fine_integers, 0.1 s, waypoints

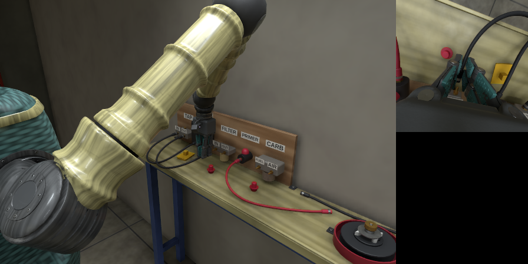R 755 -95 73, 0 0 -100, 26 97 0, 12. Camera -135 -634 565, 79 50 -36, 53 -85 -2
75452,-9466,7302,-4067,-31111,4,1166

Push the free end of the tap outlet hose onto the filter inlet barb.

75896,-9418,7301,-4140,-31102,-31,20
